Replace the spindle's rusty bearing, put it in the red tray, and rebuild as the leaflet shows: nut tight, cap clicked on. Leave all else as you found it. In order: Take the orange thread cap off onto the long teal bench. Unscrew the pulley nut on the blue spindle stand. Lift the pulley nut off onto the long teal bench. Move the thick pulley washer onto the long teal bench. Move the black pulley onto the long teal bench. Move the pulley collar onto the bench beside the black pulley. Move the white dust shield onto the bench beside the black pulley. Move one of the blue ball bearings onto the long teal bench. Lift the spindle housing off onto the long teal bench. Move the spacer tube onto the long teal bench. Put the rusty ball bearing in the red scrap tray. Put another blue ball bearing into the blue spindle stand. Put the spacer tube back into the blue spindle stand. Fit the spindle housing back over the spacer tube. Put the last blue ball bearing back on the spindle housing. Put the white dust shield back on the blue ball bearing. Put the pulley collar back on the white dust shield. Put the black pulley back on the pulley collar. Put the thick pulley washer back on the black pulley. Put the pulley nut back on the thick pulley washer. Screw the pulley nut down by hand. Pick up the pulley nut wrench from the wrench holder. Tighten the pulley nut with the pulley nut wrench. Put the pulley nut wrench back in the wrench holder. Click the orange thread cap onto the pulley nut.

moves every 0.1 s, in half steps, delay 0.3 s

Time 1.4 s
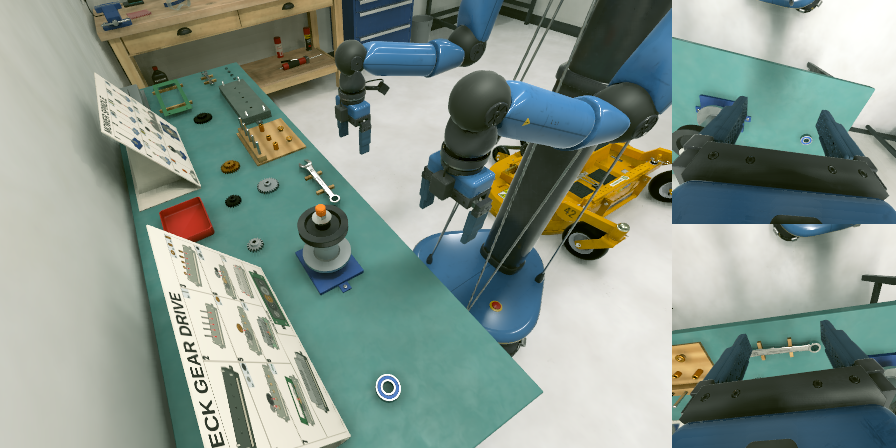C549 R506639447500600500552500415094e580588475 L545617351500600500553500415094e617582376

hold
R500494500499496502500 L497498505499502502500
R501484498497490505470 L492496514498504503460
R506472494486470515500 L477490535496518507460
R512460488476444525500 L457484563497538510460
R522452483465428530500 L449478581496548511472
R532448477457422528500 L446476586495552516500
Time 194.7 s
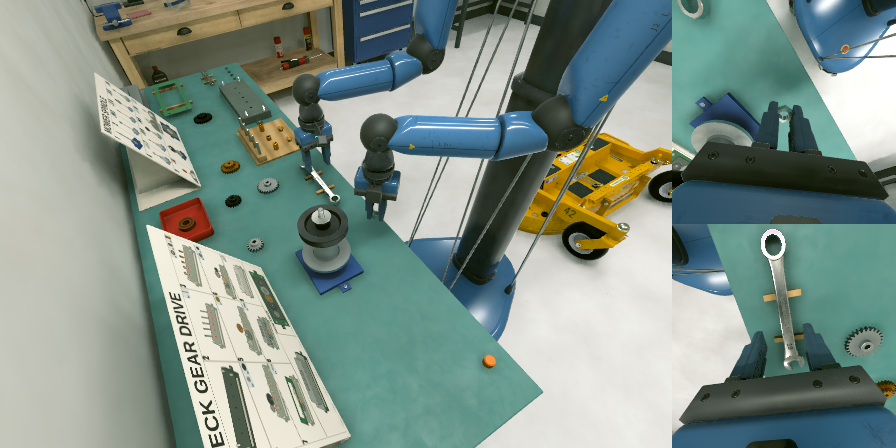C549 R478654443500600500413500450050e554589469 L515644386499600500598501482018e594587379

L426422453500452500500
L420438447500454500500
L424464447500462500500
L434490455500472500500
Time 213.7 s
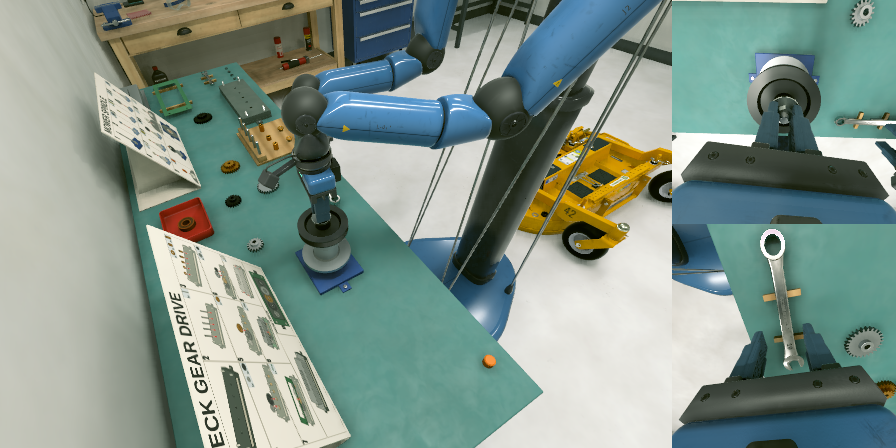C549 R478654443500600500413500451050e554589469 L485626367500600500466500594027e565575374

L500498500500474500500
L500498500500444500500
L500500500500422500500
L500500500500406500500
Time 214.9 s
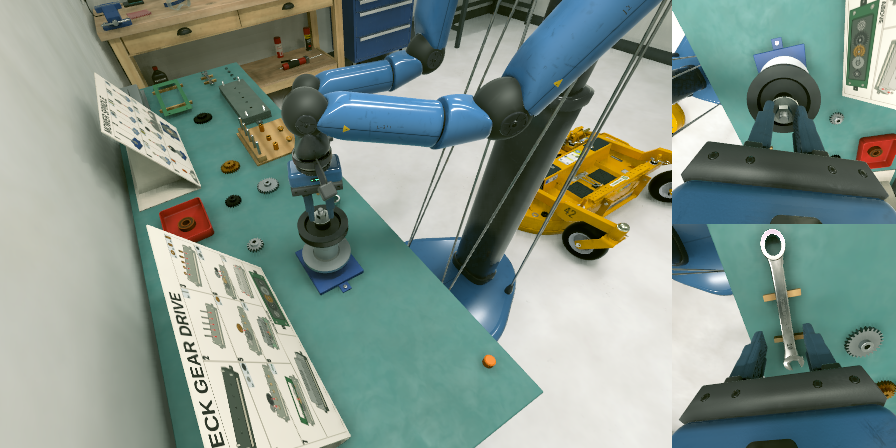C549 R478654443500600500413500450050e554589469 L485626367500600500406500467028e565575373

L502498501500396500500
L500498500500398500500
L500500500500398500500
L500500500500396500500
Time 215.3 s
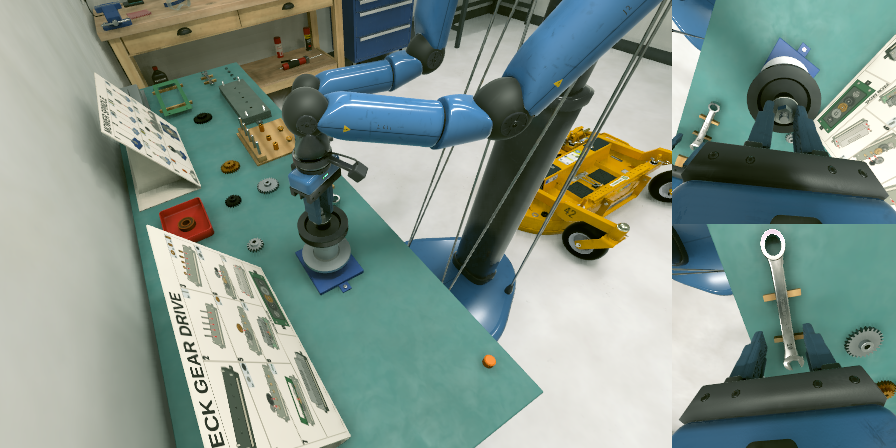C549 R478654443500600500413500450050e554589469 L486626367500600500457500410028e565575374

L500500500500396500500
L500498500500398500500
L500498500500398500500
L500500500500396500500
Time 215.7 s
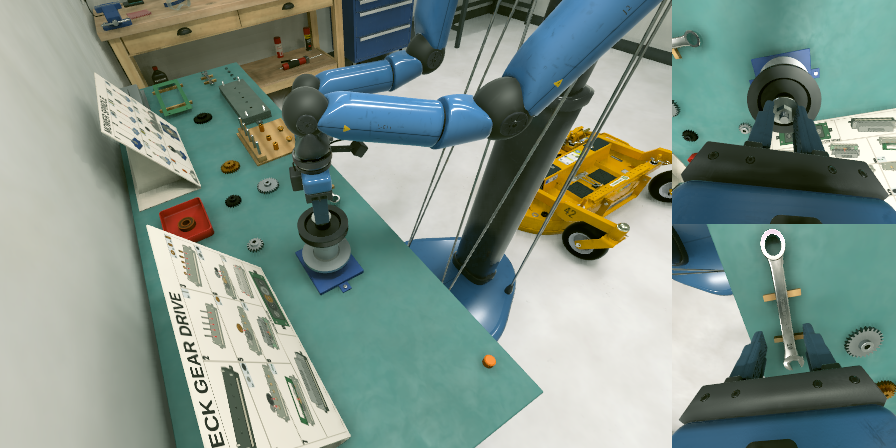C549 R478654443500600500413500451050e554589469 L485626367500600500534500406028e565575374

L500500500500396500500
L500500500500398500500
L503500499500398500500
L503500499500398500500
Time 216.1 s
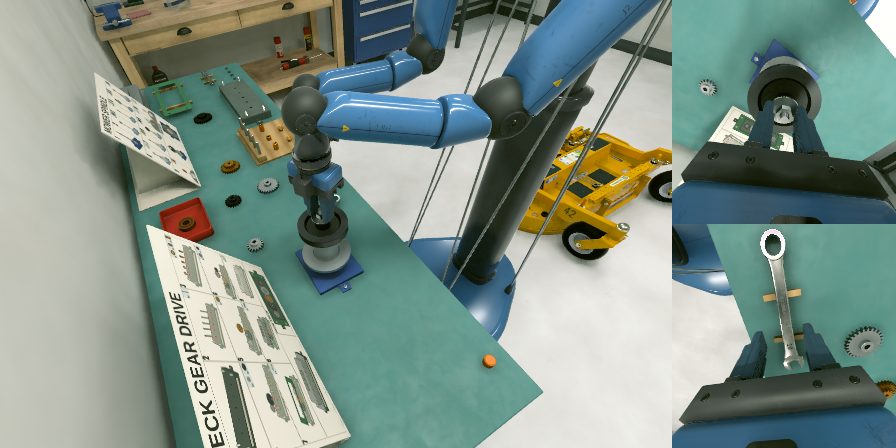C549 R478654443500600500413500451050e554589469 L485626367500600500591500459028e565575374

L500498500500396500500
L500498500499400502500
L500500500499414502500
L500500500500434500500
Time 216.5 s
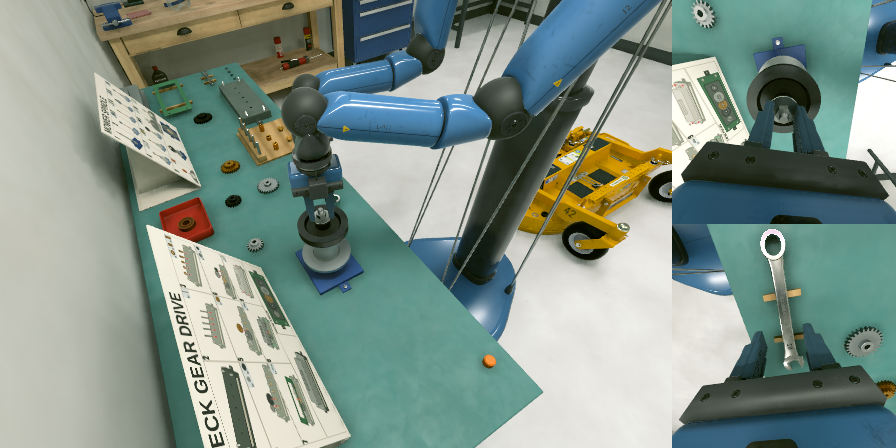C549 R478654443500600500413500450050e554589469 L486626367501600500593500536028e565575374

L500498500500464500500
hold
hold
L500500500500500500472
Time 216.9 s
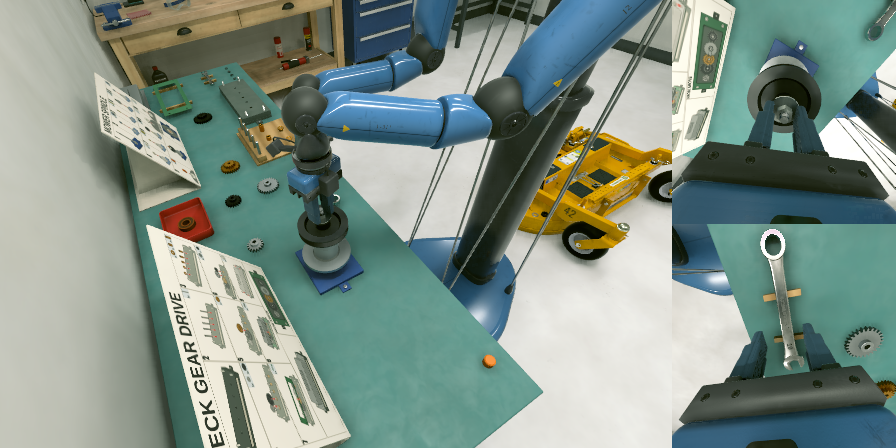C549 R478654443500600500413500451050e554589469 L485626367500600500565500576028e565575374

hold
hold
hold
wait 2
L500500500500504500500
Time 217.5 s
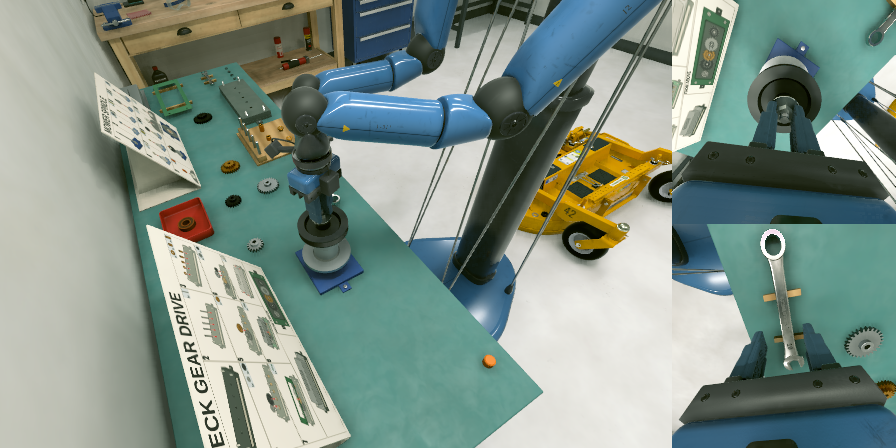C549 R478654443500600500413500451050e554589469 L486626367500600500565500576019e565575374

L500500500500526500500
L500500500500554500500
L500500500500578500500
L500500500500594500500
L500500500500602500500
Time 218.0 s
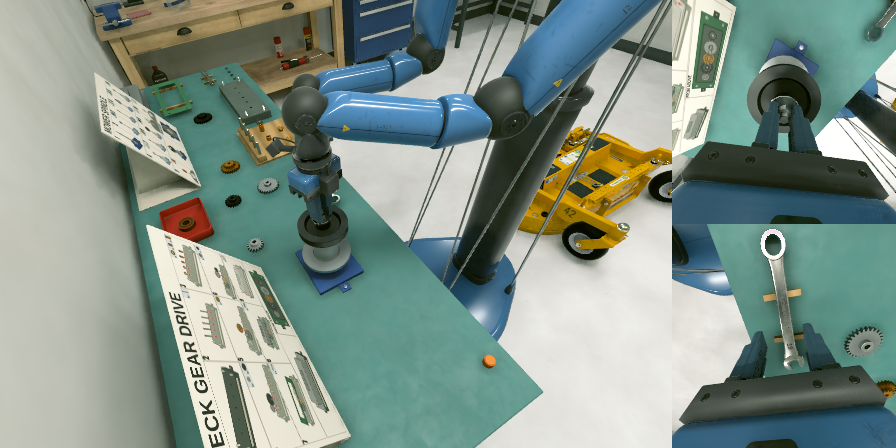C549 R478654443500600500413500450050e554589469 L486626367500600500575500566018e565575374

L500500500500604500500
L500500500500604500500
L500500500500602500500
L500500500500602500500
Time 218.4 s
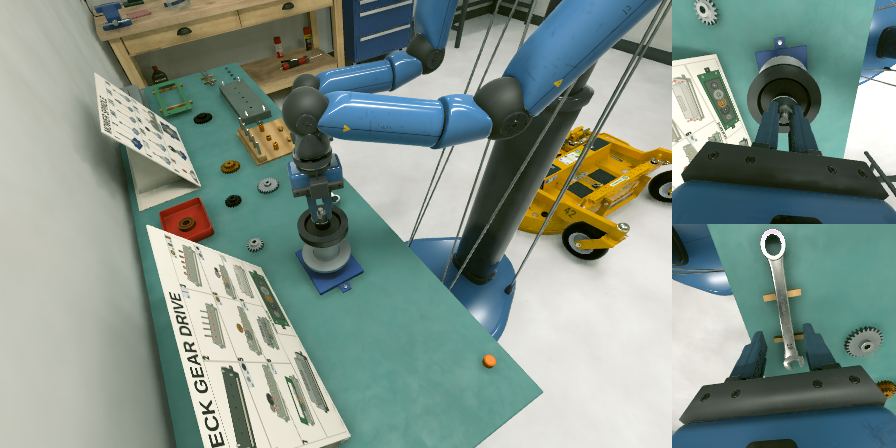C549 R478654443500600500413500450050e554589469 L486626367500600500600500500018e565575374

L500500500500602500500
L500500500500604500500
L500500500500604500500
L500500500500602500500
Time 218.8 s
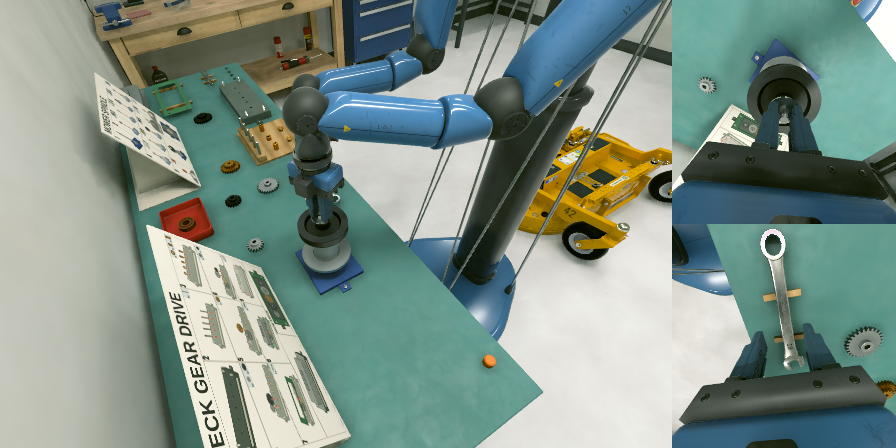C549 R478654443500600500413500450050e554589469 L486626367500600500570500429018e565575374

L500500500500602500500
L500500500500604500500
L500500500500604500500
L500500500500604500500
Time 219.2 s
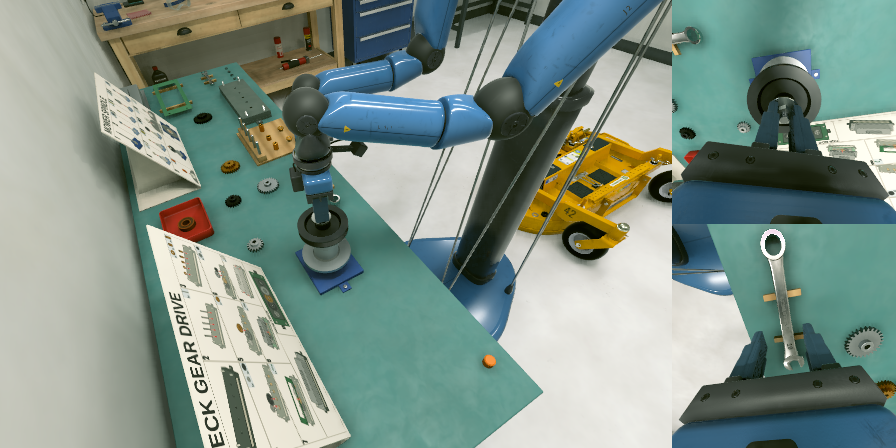C549 R478654443500600500413500451050e554589469 L486626367500600500499500400018e565575374

L500500500500602500500
L500500500498602499500
L500500500498604499500
L500500500500604500500
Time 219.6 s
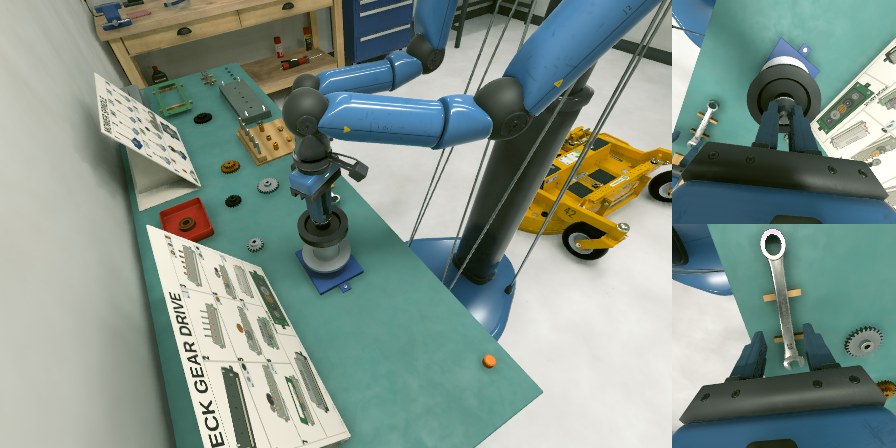C549 R478654443500600500413500450050e554589469 L486626367500600500428500431018e565575373

L500500500500602500500
L500500500500602500500
L500500500500604500500
L500500500500604500500
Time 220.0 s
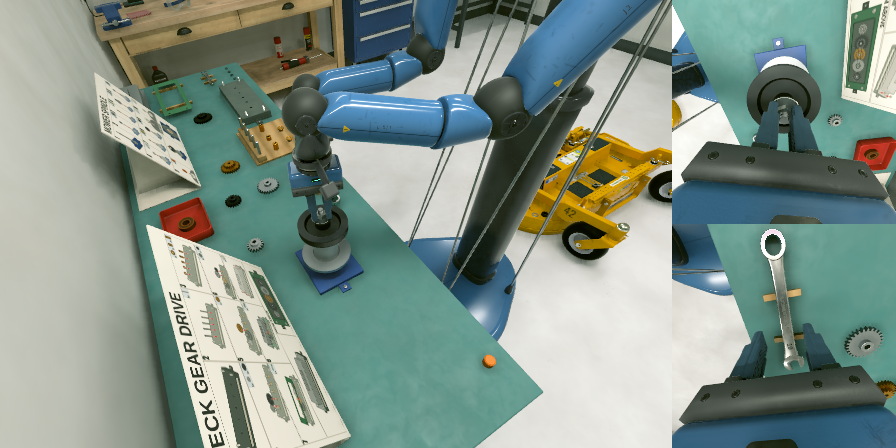C549 R478654443500600500413500450050e554589469 L486626367500600500400500503018e565575374

L500500500500600500500
L500500500500586500500
L500500500500566500510
L500500500500536500500
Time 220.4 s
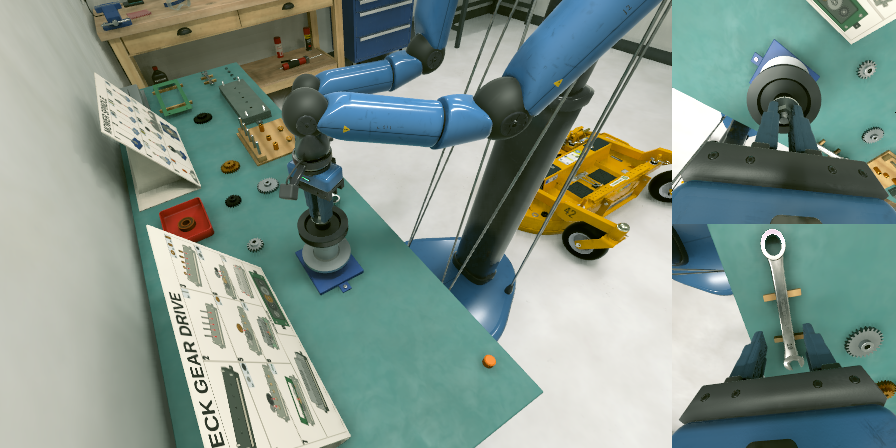C549 R478654443500600500413500450050e554589469 L486626367500600500432500573018e565575374

hold
hold
L500498500500500500500
hold
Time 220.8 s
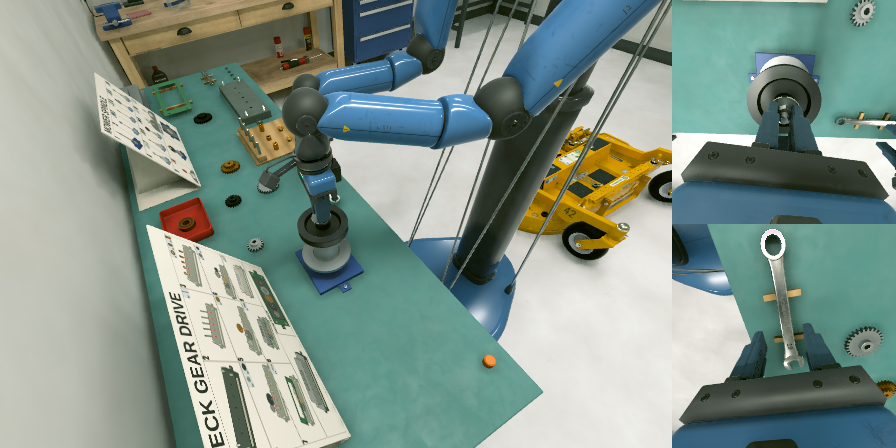C549 R478654443500600500413500450050e554589469 L486626367500600500466500594028e565575374

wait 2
L500500500500474500500
L500500500500444500500
L500500500500420500500
L502500501500406500500
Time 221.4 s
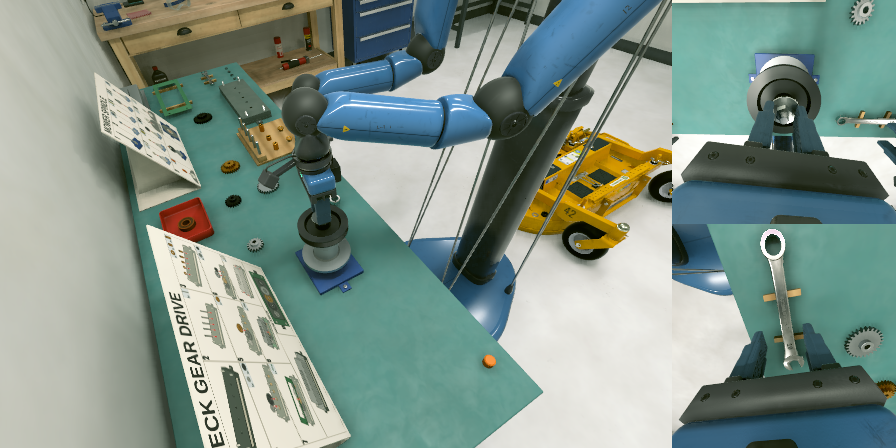C549 R478654443500600500413500450050e554589469 L485626367500600500464500593028e565575374

L502500501500400500500
L500500500500398500500
L500498500500396500500
L500498500500396500500
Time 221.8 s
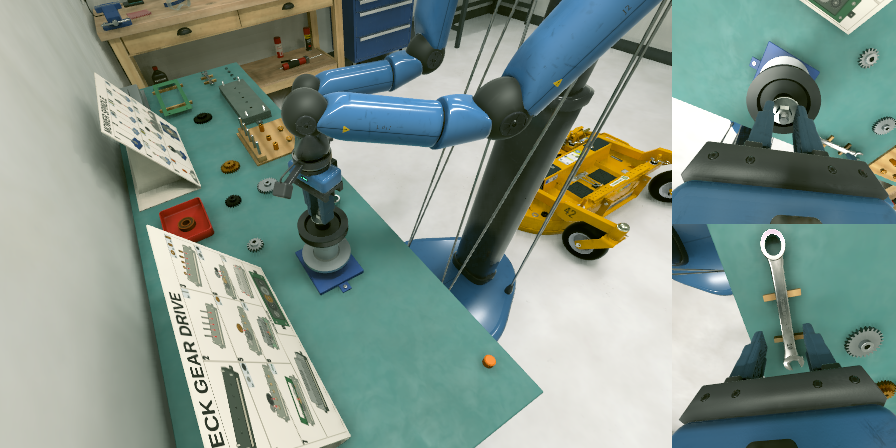C549 R478654443500600500413500450050e554589469 L486626367500600500415500553028e565575374

L500500500500396500500
L500500500500398500500
L500500500500398500500
L502500501500396500500
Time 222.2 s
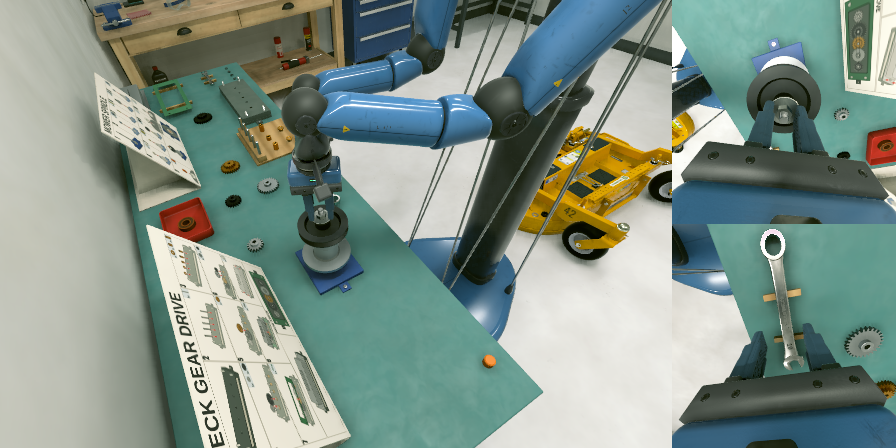C549 R478654443500600500413500450050e554589469 L485626367500600500403500477028e565575374

L502500501500396500500
L500498500500398500500
L500498500500398500500
L500500500500396500500
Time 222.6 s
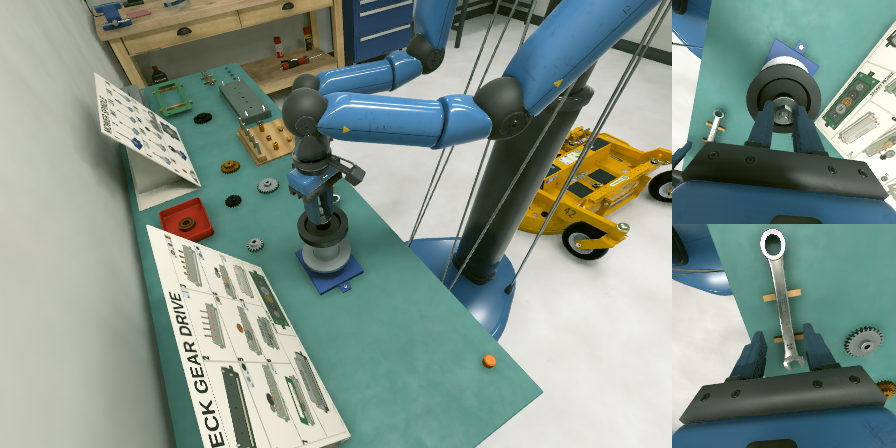C549 R478654443500600500413500450050e554589469 L486626367500600500449500414028e565575374

L500500500500396500500
L500498500500398500500
L500498500500398500500
L500500500500396500500
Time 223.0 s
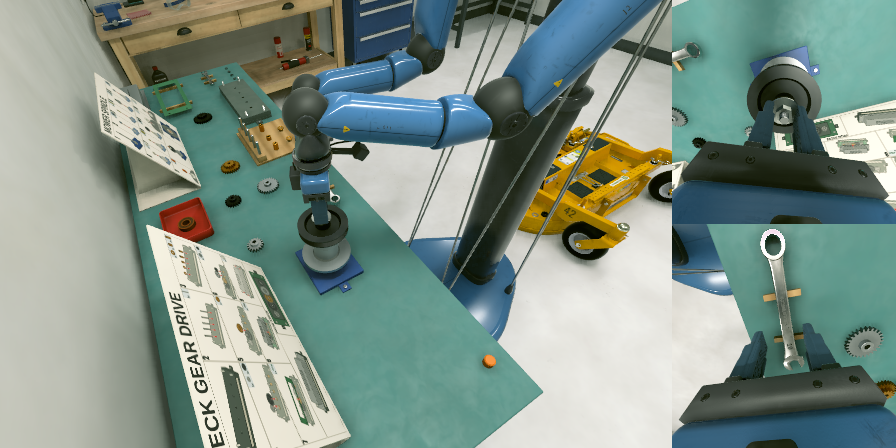C549 R478654443500600500413500451050e554589469 L485626367500600500525500403028e565575374

L500500500500396500500
L500500500500398500500
L502500501500398500500
L502500501500396500500
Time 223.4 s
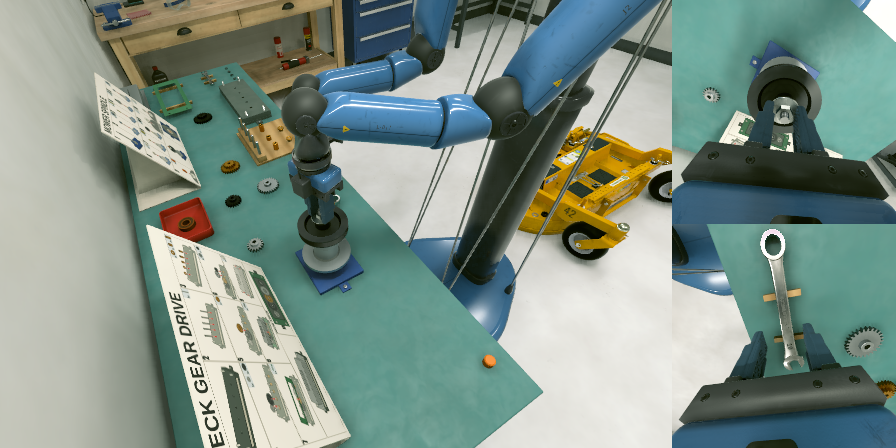C549 R478654443500600500413500451050e554589469 L485626367500600500587500450028e565575374

L500500500500396500500
L500498500499400502500
L500498500499416502500
L502500501500436500500
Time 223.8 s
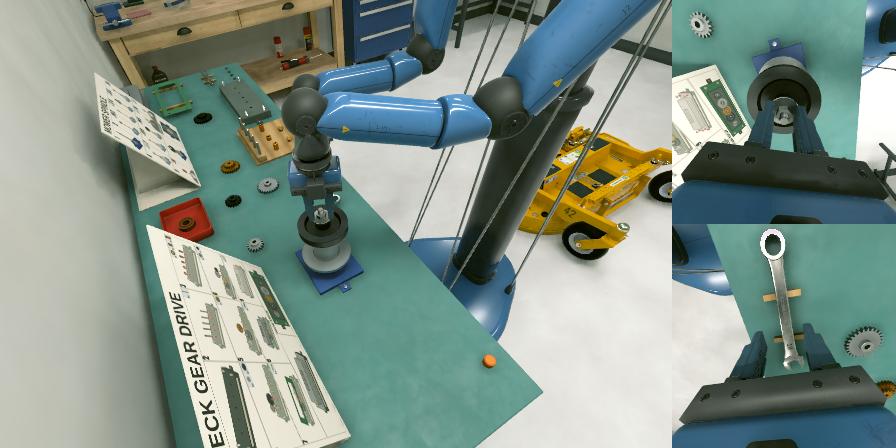C549 R478654443500600500413500450050e554589469 L486626367500600500596500527028e565575374

L500500500500464500500
L500500500500488500500
hold
L500498500500500500472
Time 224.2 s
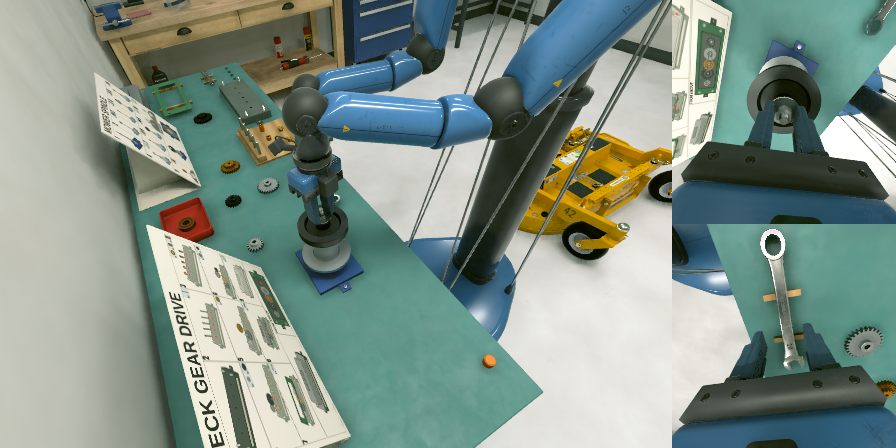C549 R478654443500600500413500450050e554589469 L486626367500600500566500575028e565575374

hold
hold
hold
L501500498500504500500
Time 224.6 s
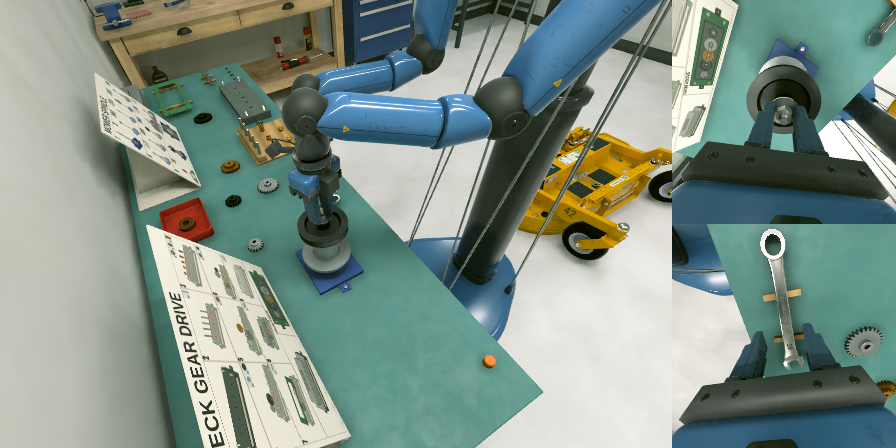C549 R478654443500600500413500450050e554589469 L485626367500600500564500577026e565575374

L501500498500526500500
L500500500500552500500
L500500500500576500500
L500500500500592500500
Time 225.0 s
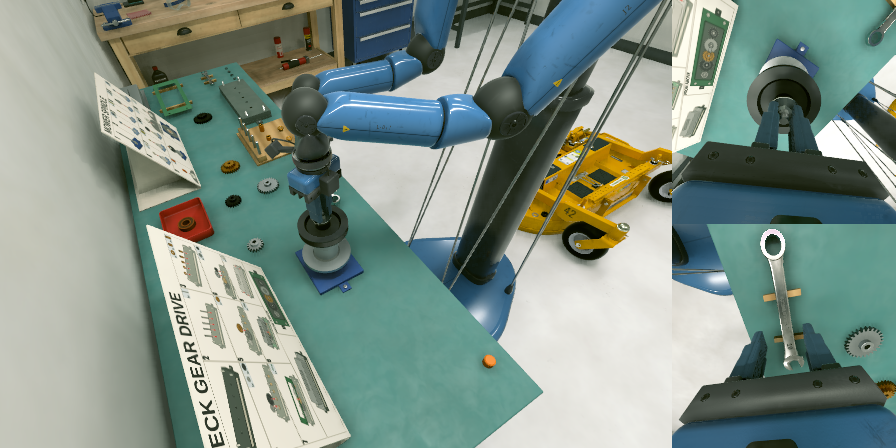C549 R478654443500600500413500451050e554589469 L485626367500600500567500574019e565575374

L501500498500600500500
L501500498500600500500
L500500500500600500500
L500500500500600500500
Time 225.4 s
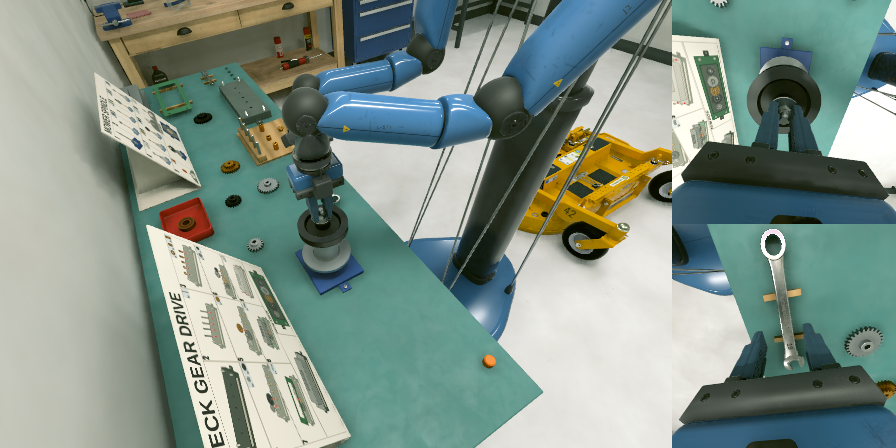C549 R478654443500600500413500451050e554589469 L486626367500600500598500521018e565575374

L500500500500600500500
L498500499500600500500
L498500499500600500500
L498500499500600500500
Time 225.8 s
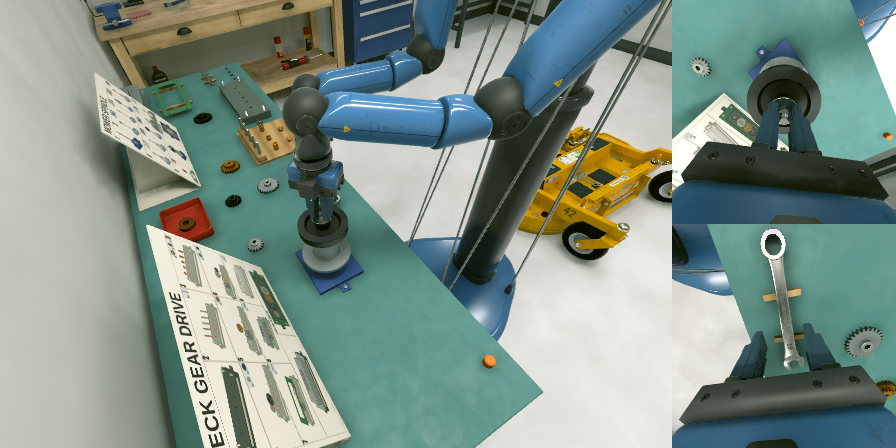C549 R478654443500600500413500450050e554589469 L486626367500600500585500447018e565575374

L498500499500600500500
L498500499500602500500
L498500499500602500500
L499500502500600500500
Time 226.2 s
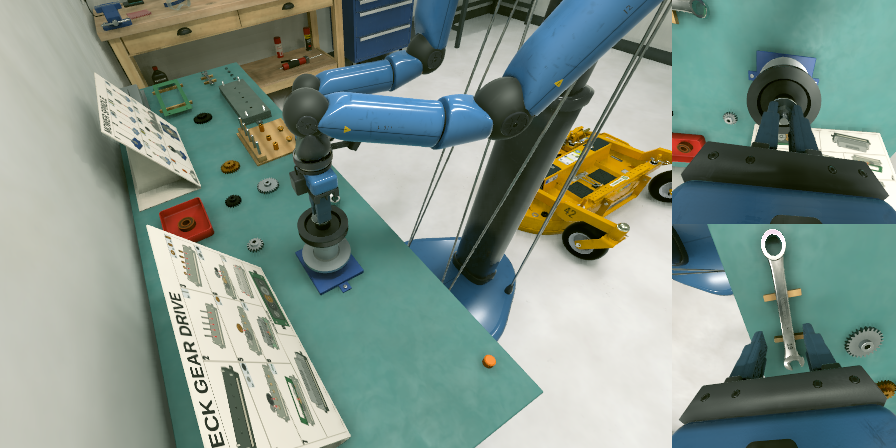C549 R478654443500600500413500450050e554589469 L486626367500600500524500403018e565575374

L499500502500600500500
L499500502500600500500
L499500502500600500500
L499500502500602500500
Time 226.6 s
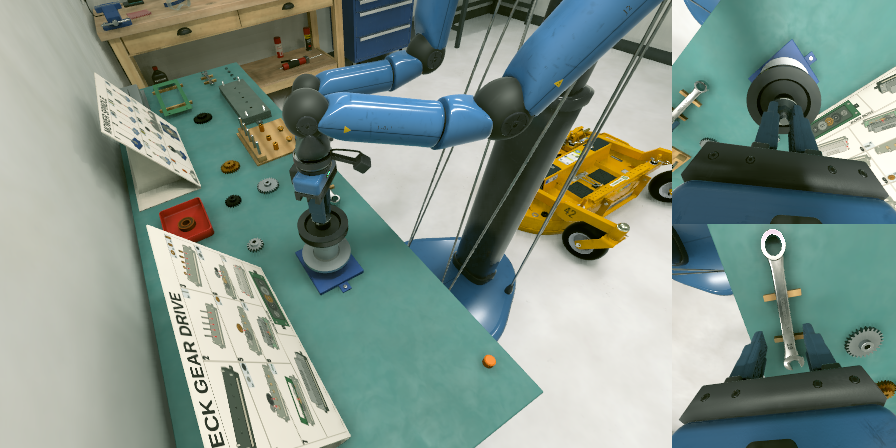C549 R478654443500600500413500450050e554589469 L486626367500600500449500414018e565575374

L499500502500602500500
L499500502500598500500
L499500502500584500500
L499500502500566500500
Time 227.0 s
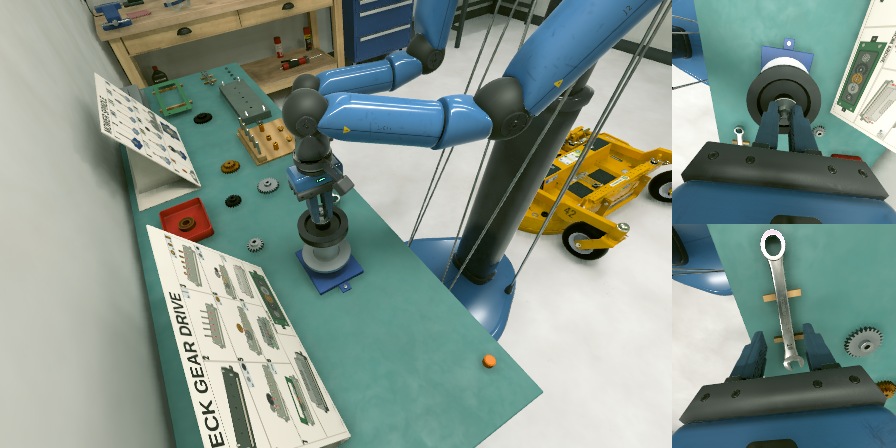C549 R478654443500600500413500450050e554589469 L486626367500600500404500473019e565575374

L501500503500538500500
hold
hold
L501500503502502501516
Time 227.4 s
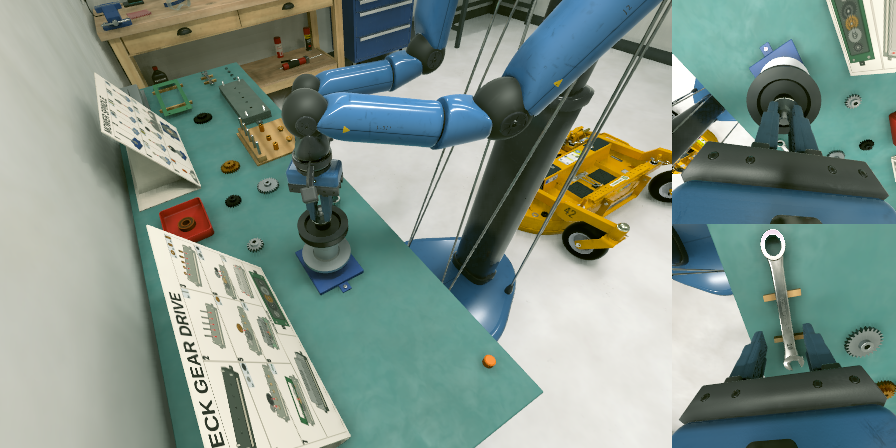C549 R478654443500600500413500450050e554589469 L486626367500600500404500529019e565575374

hold
hold
L500500500
hold
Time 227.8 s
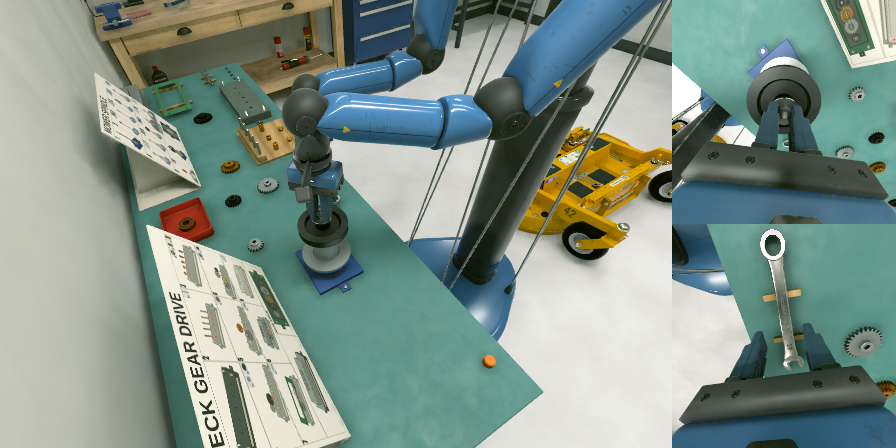C549 R478654443500600500413500450050e554589469 L485626367500600500405500531021e565575374

hold
hold
R501506498 L500490500
R501514498 L503478499500498500500
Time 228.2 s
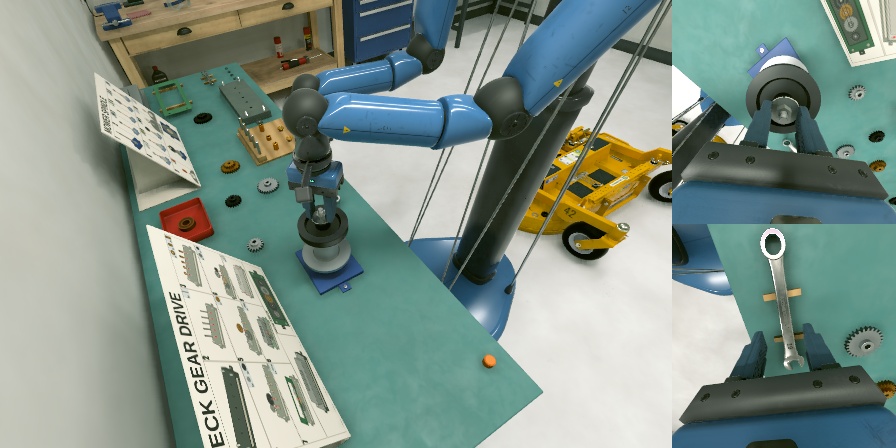C549 R478654443500600500413500451050e554589469 L485627367500600500405500532035e565575374

R498534499500502500500 L507454497500488500500
R498550496500504500500 L513432489500476500500
R499552497 L529430475500460504500
R501546498499502502500 L548446459499442509500
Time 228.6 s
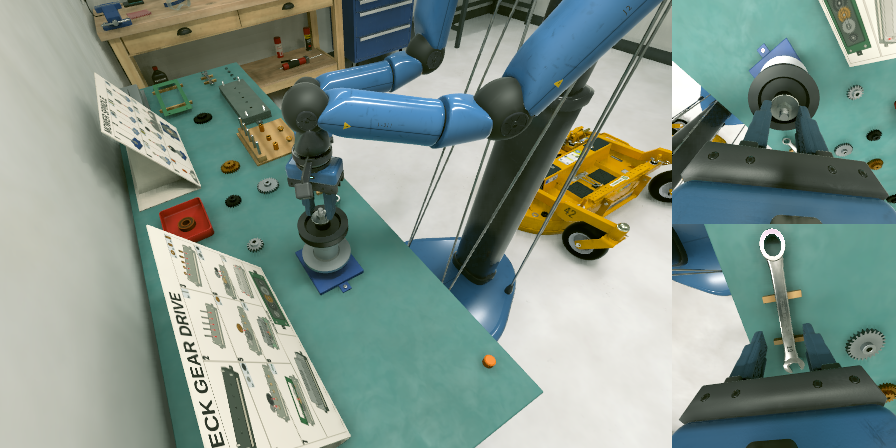C549 R478658443500600500413500451050e553589469 L486621367500600500404499528035e565575373

R501530498 L569476444501426510500
R501514498500500500460 L585504432502416508509
R502504501500500500460 L593528427503412502500
R500500500500500500460 L592544429506410494500
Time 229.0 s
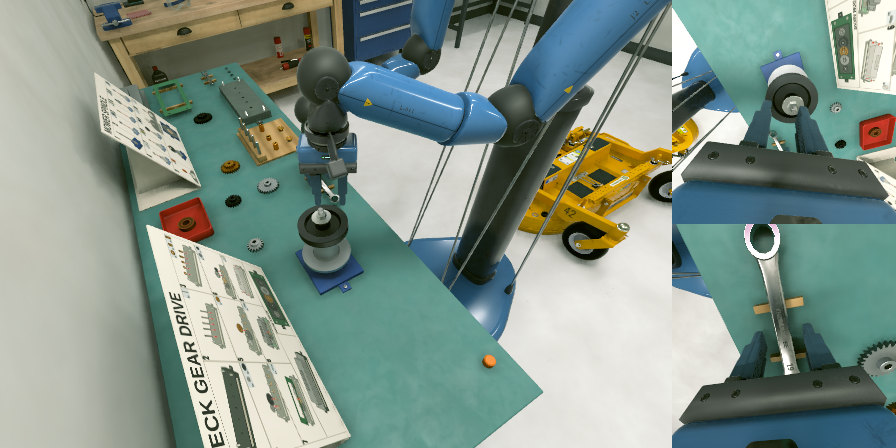C549 R478668443500600500412500453050e551589468 L496610358493600499401493486035e573580371

R500500500 L590554433506408490500
R500500500500500500460 L587558433504408489500
R500500500500500500471 L583562436504410493500
R500500500 L583564436502410497500
